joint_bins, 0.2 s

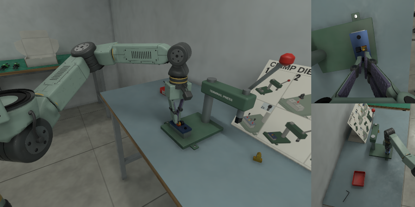R joints -33 110 82 103 69 92 49, 675 -173 66, 0 0 -100, -86 51 0, 5. Torso joints 537. Base. Camera 211 -467 416, 67 58 -47, 65 -76 -1

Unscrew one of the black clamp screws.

128 128 128 128 128 128 128 42 128 128 128 128
